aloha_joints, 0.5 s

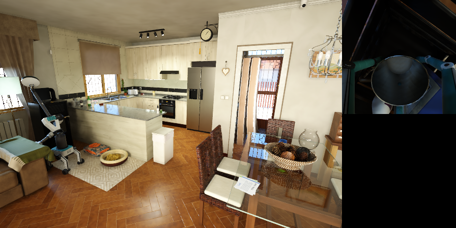R joints 69 9 -97 73 40 -65 -106, 549 71 135, 0 0 -100, -100 -10 0, 87, tips 0 -48 199, 42 27 199, -44 27 199. Torso joints 25. Base. Camera -2744 2141 1762, 29 -93 -25, -95 -30 0
[1.196, 0.148, -1.690, 1.274, 0.702, -1.134, -1.856, 0.50, 0.000, -0.048, 0.199, 0.042, 0.027, 0.199, -0.044, 0.027, 0.199, 0.025, 0.000, 0.000, 0.000]

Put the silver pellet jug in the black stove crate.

[1.141, 0.044, -1.716, 0.999, 0.713, -0.975, -1.935, 0.41, -0.002, -0.018, 0.194, 0.003, 0.007, 0.189, 0.000, 0.001, 0.187, 0.026, 0.000, 0.000, 0.000]
